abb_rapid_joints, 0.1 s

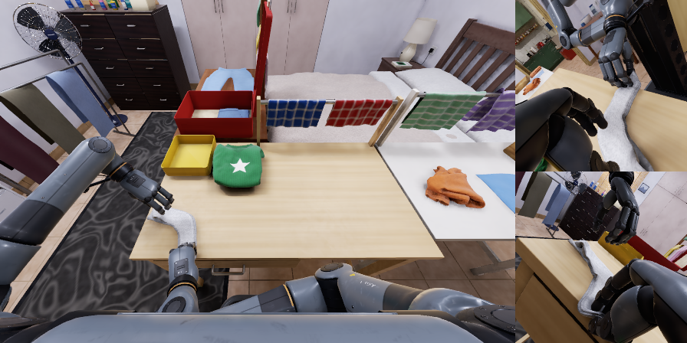R joints 23 0 -99 95 -34 -87 91, 270 228 797, 29 14 -95, 90 29 32, 7, tips 17 35 124, 25 58 124, 6 58 125, -14 58 121. L joints 8 60 -5 101 105 -101 -90, 421 344 863, -4 -9 -100, 38 92 -10, 45, tips 17 -16 123, 26 -78 125, 6 -78 124, -15 -78 121. Torso joints 649. Base. Head 0 50. Camera 127 0 1400, 64 0 -77, 0 -100 0
T_ROB_R: MoveAbsJ [23.5,-0.3,-98.9,94.7,-33.7,-87.1,91.3], vmax, fine, tool0;
T_ROB_R: g_MoveTo 6.5;
T_ROB_R: Set_thumb [17.0,35.2,123.9];
T_ROB_R: Set_index [24.5,58.1,124.2];
T_ROB_R: Set_middle [5.6,58.4,124.9];
T_ROB_R: Set_ring [-13.5,57.8,121.4];
T_ROB_L: MoveAbsJ [7.9,60.2,-5.2,101.2,104.9,-101.2,-89.9], vmax, fine, tool0;
T_ROB_L: g_MoveTo 45.2;
T_ROB_L: Set_thumb [16.6,-16.2,123.3];
T_ROB_L: Set_index [26.4,-77.7,124.6];
T_ROB_L: Set_middle [5.6,-78.0,124.2];
T_ROB_L: Set_ring [-15.4,-77.9,121.1];
Set_torso [649.2];
Set_base [0.0,0.0,0.0];
Set_head [0.0,50.0];

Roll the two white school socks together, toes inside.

T_ROB_R: MoveAbsJ [32.5,-0.5,-103.2,96.1,-25.8,-90.9,98.0], vmax, fine, tool0;
T_ROB_R: g_MoveTo 6.4;
T_ROB_R: Set_thumb [16.9,35.6,123.8];
T_ROB_R: Set_index [24.5,57.6,125.1];
T_ROB_R: Set_middle [5.6,58.1,124.8];
T_ROB_R: Set_ring [-13.3,57.8,121.4];
T_ROB_L: MoveAbsJ [7.8,60.2,-5.2,101.2,104.9,-101.2,-89.9], vmax, fine, tool0;
T_ROB_L: g_MoveTo 45.3;
T_ROB_L: Set_thumb [16.7,-16.0,123.3];
T_ROB_L: Set_index [26.3,-77.9,124.7];
T_ROB_L: Set_middle [5.6,-78.3,124.2];
T_ROB_L: Set_ring [-15.4,-77.5,121.1];
